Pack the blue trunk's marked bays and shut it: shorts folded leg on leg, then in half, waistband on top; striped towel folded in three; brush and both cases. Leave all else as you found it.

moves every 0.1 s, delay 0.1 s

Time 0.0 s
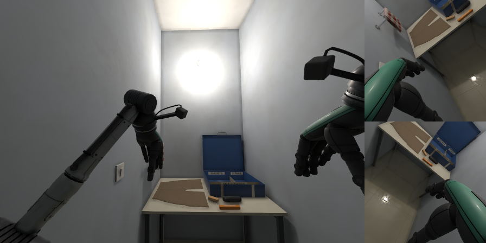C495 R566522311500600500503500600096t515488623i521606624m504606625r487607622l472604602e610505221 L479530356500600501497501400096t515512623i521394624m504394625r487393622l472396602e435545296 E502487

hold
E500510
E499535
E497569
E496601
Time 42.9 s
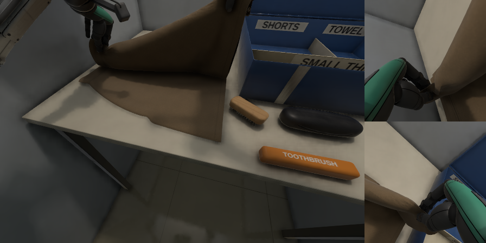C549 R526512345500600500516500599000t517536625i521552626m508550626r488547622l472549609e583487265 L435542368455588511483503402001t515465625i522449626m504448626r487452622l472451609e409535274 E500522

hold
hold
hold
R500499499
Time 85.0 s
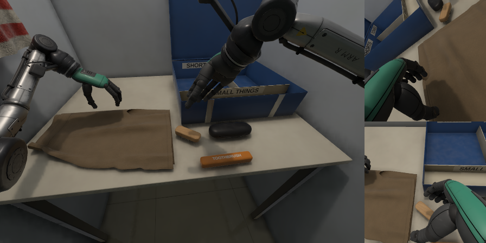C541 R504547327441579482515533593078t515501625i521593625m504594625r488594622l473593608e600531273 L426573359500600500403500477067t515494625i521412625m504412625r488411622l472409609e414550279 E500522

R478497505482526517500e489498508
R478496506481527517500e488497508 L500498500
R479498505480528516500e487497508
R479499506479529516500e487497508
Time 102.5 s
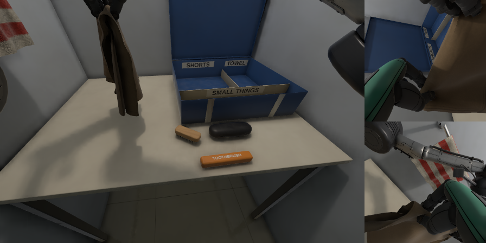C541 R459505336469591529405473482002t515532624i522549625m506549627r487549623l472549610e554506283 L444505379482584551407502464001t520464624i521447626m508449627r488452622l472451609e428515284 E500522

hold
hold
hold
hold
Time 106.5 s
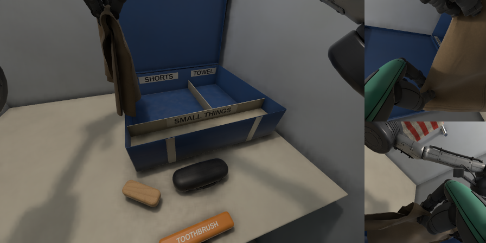C541 R459505336469591529405473482002t515532624i522549625m506549627r487549623l472549610e554506283 L444505379481584551407502464001t521464624i521447626m509449627r488452622l472451609e427515284 E500522

B507499497
R500498497
hold
hold
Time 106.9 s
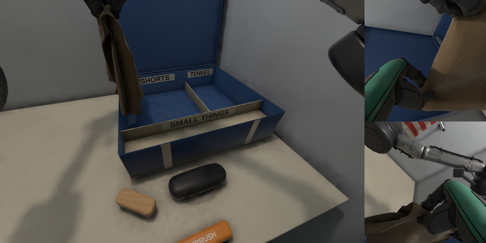C541 R459505336469591529405473482002t515532624i522549625m506549627r487549623l472549610e554505283 L444505379482584551407502464001t521464624i521447626m509449627r488452622l472451609e428515284 E500522

hold
hold
hold
hold
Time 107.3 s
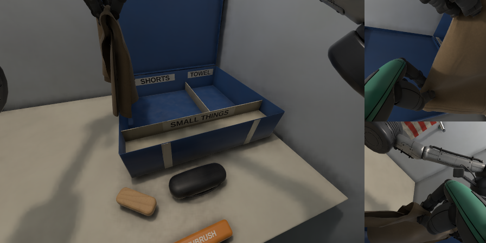C541 R459505336469591529405473482002t515532624i522549625m506549627r487549623l472549610e554506283 L444505379482584551407502464001t521464624i521447626m509449627r488452622l472451609e428515284 E500522

hold
R500499499 L500499499
hold
hold
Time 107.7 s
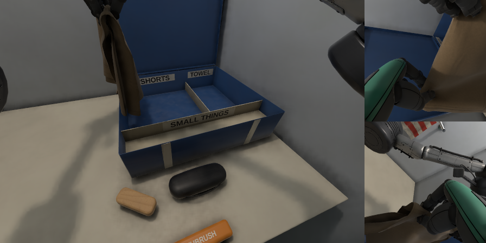C541 R459505336469591529405473482002t515532624i522549625m506549627r487549623l472549610e554506283 L444505379482584551407502464001t521464624i521447626m509449627r488452622l472451609e428515284 E500522

hold
hold
hold
hold
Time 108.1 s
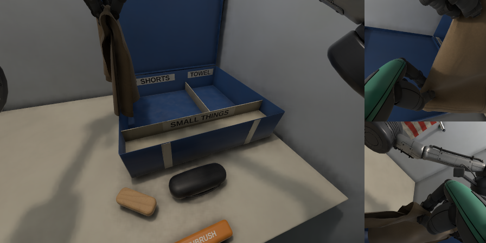C541 R459505336469591529405473482002t515532624i522549625m506549627r487549623l472549610e554506283 L444504379481584551407502463001t521464624i521447626m508449627r488452622l472451609e428515284 E500522

hold
hold
hold
hold
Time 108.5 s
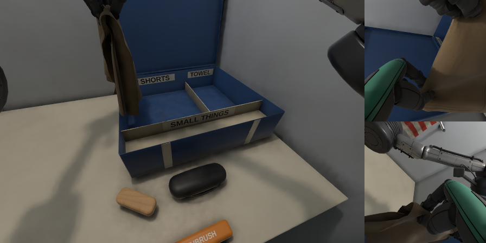C541 R459505336469591529405473482002t515532624i522549625m506549627r487549623l472549610e554506283 L444504379481584551407502463001t521464624i521447626m508449627r488452622l472451609e428515284 E500522

hold
hold
hold
hold
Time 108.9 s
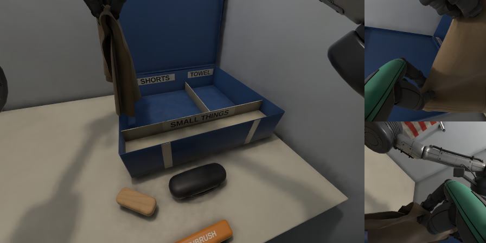C541 R459505336469591529405473482002t515532624i522549625m506549627r487549623l472549610e554506283 L444504379481584551407502463001t521464624i521447626m508449627r488452622l472451609e428515284 E500522

hold
hold
hold
hold
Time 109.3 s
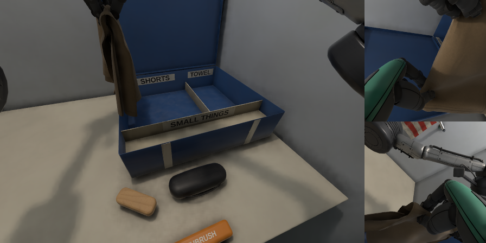C541 R459505336469591529405473482002t515532624i522549625m506549627r487549623l472549610e554506283 L444504379481584551407502463001t521464624i521447626m508449627r488452622l472451609e428515284 E500522

hold
hold
hold
hold
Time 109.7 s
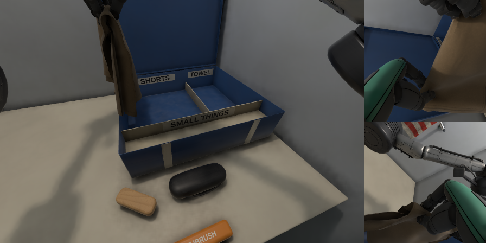C541 R459505336469591529405473482002t515532624i522549625m506549627r487549623l472549610e554506283 L444504379481584551407502463001t521464624i521447626m508449627r488452622l472451609e428515284 E500522

hold
hold
hold
hold
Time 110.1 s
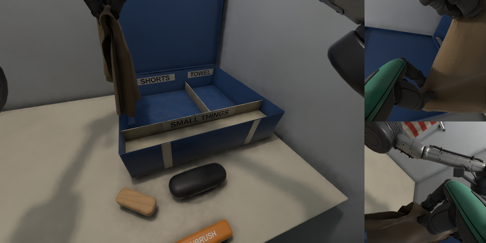C541 R459505336469591529405473482002t515532624i522549625m506549627r487549623l472549610e554506283 L444504379481584551407502463001t521464624i521447626m508449627r488452622l472451609e428515284 E500522

hold
hold
hold
hold
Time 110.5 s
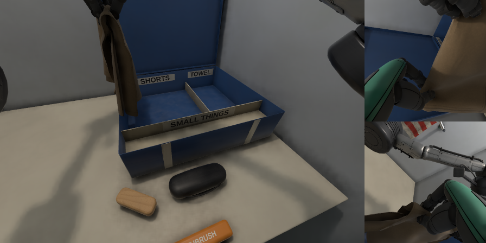C541 R459505336469591529405473482002t515532624i522549625m506549627r487549623l472549610e554506283 L444504379481584551407502463001t521464624i521447626m508449627r488452622l472451609e428515284 E500522

hold
Re502491497
Re505484493
Re506481491
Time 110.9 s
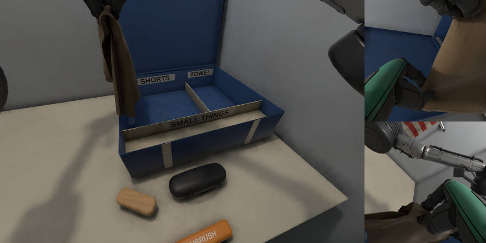C541 R459505336469591529405473482002t515532624i522549625m506549627r487549623l472549610e554505283 L444505379481584551407502463001t521464624i521447626m508449627r488452622l472451609e428515284 E500522

Re504482491
R500499499e503481490
Re501481489
R501499499e500481489
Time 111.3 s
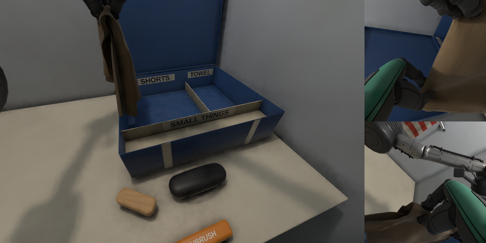C541 R459505336469591529405473482002t515532624i522549625m506549627r487549623l472549610e556497279 L444505379481584551407502463001t521464624i521447626m508449627r488452622l472451609e428515284 E500522

Re501490493
hold
hold
hold
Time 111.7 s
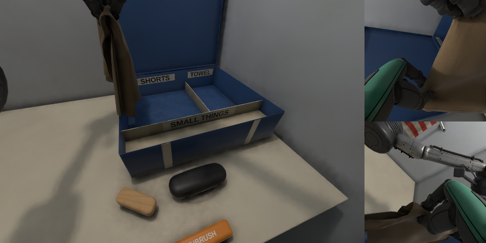C541 R459505336469590529405473482002t515532624i522549625m506549627r487549623l472549610e556493276 L444504379481584551407502463001t521464624i521447626m508449627r488452622l472451609e428515284 E500522

hold
hold
Le494498498
Le489496496
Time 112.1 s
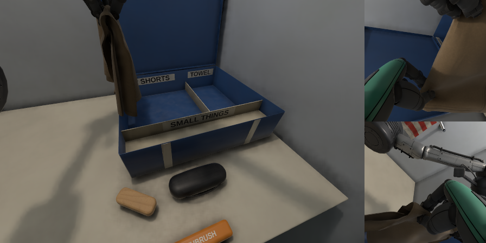C541 R459505336469590529405473482002t515532624i522549625m506549627r487549623l472549610e556492276 L444504379481584551407502463001t521464624i521447626m508449627r488452622l472451609e428515284 E500522

Le489495496
L500501499e489496496
Le490494496
Le491493496
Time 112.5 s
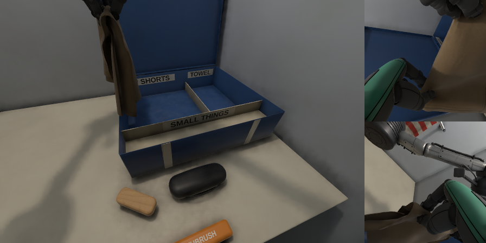C541 R459505336469590529405473482002t515532624i522549625m506549627r487549623l472549610e556493276 L444505379481584551407501463001t521464624i521447626m508449627r488452622l472451609e424513282 E500522

hold
hold
hold
hold
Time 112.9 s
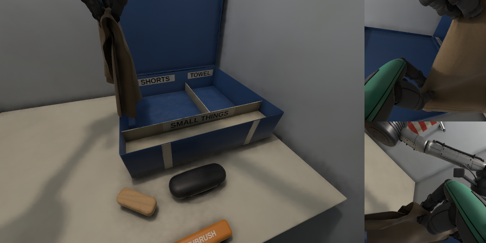C541 R459506336469590529405473482002t515532624i522549625m506549627r487549623l472549610e556493277 L444505379481584551407501463001t521464624i521447626m508449627r488452622l472451609e422512281 E500522

hold
hold
L499500500500500500500
hold
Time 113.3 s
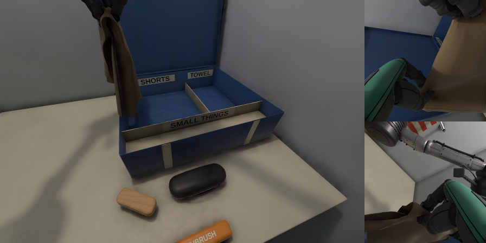C541 R459506336469590529405473482002t515532624i522549625m506549627r487549623l472549610e556493277 L444505379481584551407502463001t521464624i521447626m508449627r488452622l472451609e422512281 E500522

R501500500 L501501501
R505501501 L505502502
R509501503499501499500 L508503504
R511502504 L510503506501501500500
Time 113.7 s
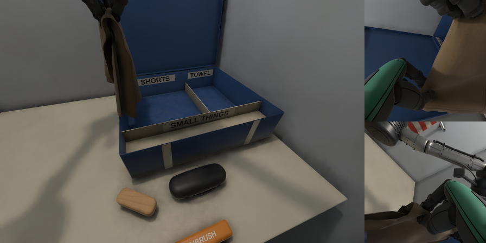C541 R460506337469590529405473482002t515532624i522549625m506549627r487549623l472549610e557493277 L445505379481584551407502463001t521464624i521447626m508449627r488452622l472451609e422512282 E500522

R510502504499501499500 L510503506
R510502504499501499500 L509504506502500500500
R509503503499500498500 L508506505
R505509502 L503511504501500501500
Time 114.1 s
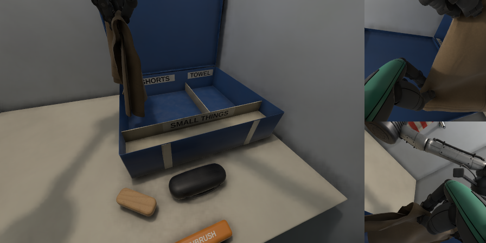C541 R464507339470591528405474483002t515532624i522549625m506549627r487549623l472549610e558494277 L449507382482583552407502464001t521464624i521447626m509449627r488452622l472451609e425512282 E500522

R500514501 L498516503
R498517501500499499500 L496519502
R497518500500499498500 L496519502
R497518500500499498500 L496519501
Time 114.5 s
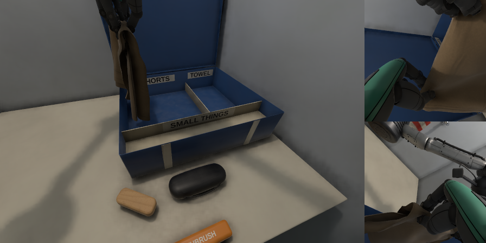C541 R465512340471592527405476482002t515532624i522549625m506549627r487549623l472549610e559496278 L449512383481583553407502464001t521464624i521447626m509449627r488452622l472451609e423516283 E500522

R497517500 L496519501
R497517500500499499500 L496519501e489514499
R498517500500499499500 L496519501e489512499
R497516499 L496518501
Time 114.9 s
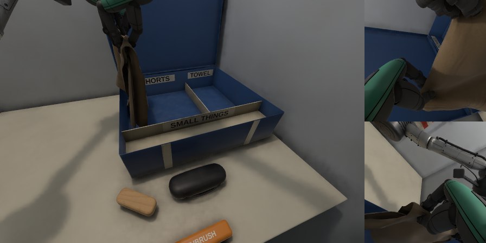C541 R464519340473592527405477481002t515532624i522549625m506549627r487549623l472549610e559498280 L448519383481583553407502464001t521464624i521447626m509449627r488452622l472451609e419522283 E500522

R497514498500500499500 L496515500
R498514497 L496515499
R498514497499500499500 L495515499
R497514498 L496516500
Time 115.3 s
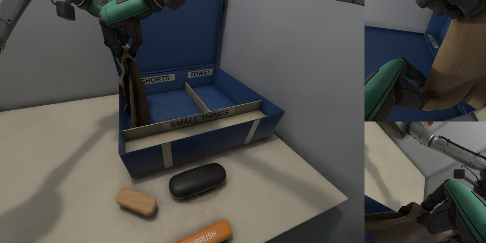C541 R462526340474593526404479480002t515532624i522549625m506549627r487549623l472549610e559500281 L447525383482583553407502464001t521464624i521447626m509449627r488452622l472451609e416526282 E500522

R497514498500500499500 L496516500
R497514498500500498500 L496516500
R498512498 L496513499
R498507498 L497508499
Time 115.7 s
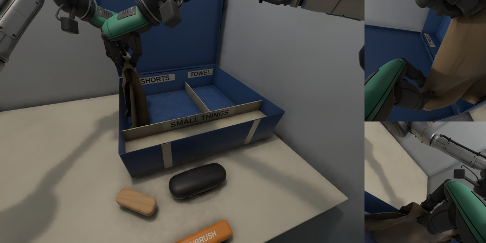C541 R461532340475593526404480480002t515532624i522549625m506549627r487549623l472549610e559502281 L446532383482583553407502464001t521464624i521447626m509449627r488452622l472451609e413531281 E500522

R500502498
hold
hold
hold
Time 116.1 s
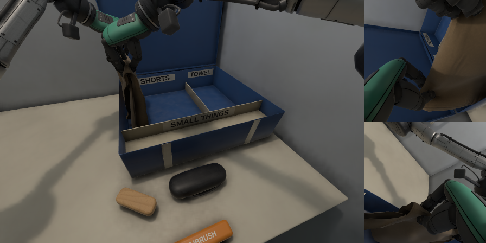C541 R461534340475593526404480480002t515532624i522549625m506549627r487549623l472549610e559502282 L445533383482583553407502464001t521464624i521447626m509449627r488452622l472451609e412532281 E500522

hold
hold
hold
hold
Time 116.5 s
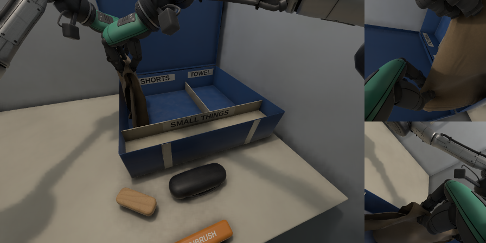C541 R461534340475593526404480480002t515532624i522549625m506549627r487549623l472549610e559502282 L445533383482583553407502464001t521464624i521447626m509449627r488452622l472451609e412532281 E500522

hold
hold
hold
hold
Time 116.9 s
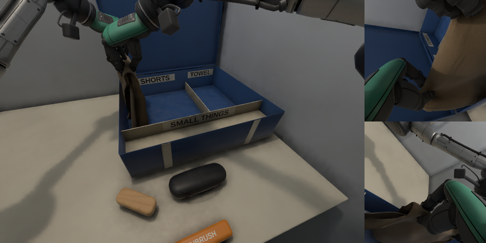C541 R461534340475593526404480480002t515532624i522549625m506549627r487549623l472549610e559502282 L445533383482583553407502464001t521464624i521447626m509449627r488452622l472451609e412532281 E500522

hold
hold
hold
hold
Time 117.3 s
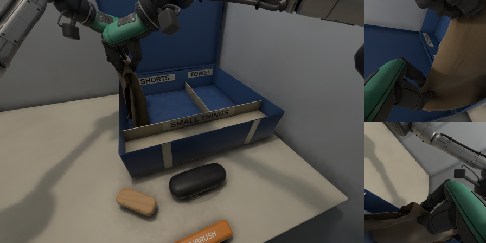C541 R461534340475593526404480480002t515532624i522549625m506549627r487549623l472549610e559502282 L445533383482583553407502464001t521464624i521447626m509449627r488452622l472451609e412532281 E500522

hold
hold
hold
hold
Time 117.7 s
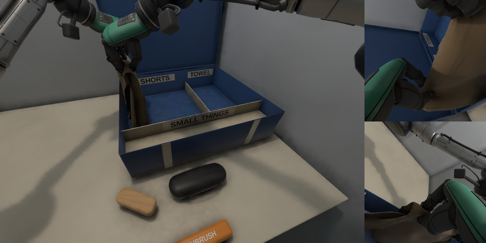C541 R461534340475593526404480480002t515532624i522549625m506549627r487549623l472549610e559502282 L445533383482583553407502464001t521464624i521447626m509449627r488452622l472451609e412532281 E500522

hold
hold
hold
hold
